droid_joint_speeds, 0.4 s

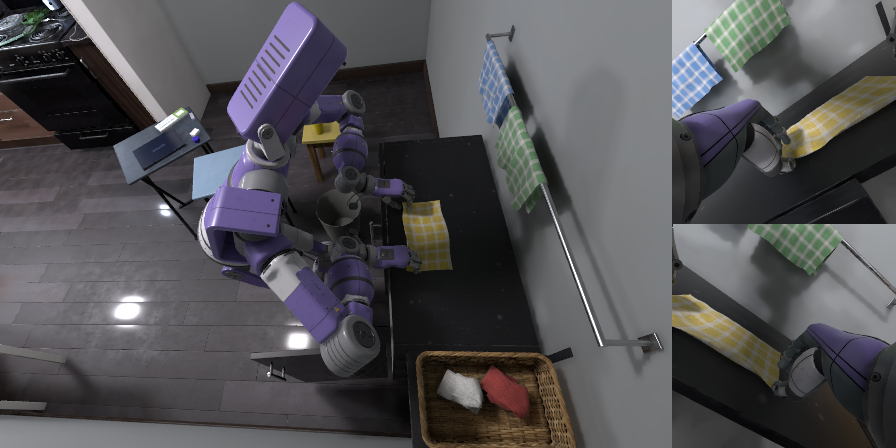R joints 98 49 -123 138 -18 -90 111, 424 -133 833, 44 0 -90, 90 0 44, 22, tips 15 28 124, 21 66 126, 4 66 126, -13 66 122. L joints 78 45 -99 135 -20 -91 96, 426 89 833, 43 -1 -90, -90 2 -43, 22, tips 15 -28 125, 21 -65 125, 4 -65 126, -13 -66 122. Torso joints 404. Base. Camera 349 -537 1750, -14 52 -84, 99 3 -15

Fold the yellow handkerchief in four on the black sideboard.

[0.38, 0.38, 0.03, 0.18, 0.51, 0.65, -0.42, 0.76, 0.000, 0.000, 0.000, 0.000, 0.000, 0.000, 0.000, 0.000, 0.000, 0.000, 0.000, 0.000, 0.31, 0.25, 0.10, 0.18, 0.66, 0.39, -0.30, 0.77, 0.000, 0.000, 0.000, 0.000, 0.000, 0.000, 0.000, 0.000, 0.000, 0.000, 0.000, 0.000, -0.002, 0.000, 0.000, 0.000]
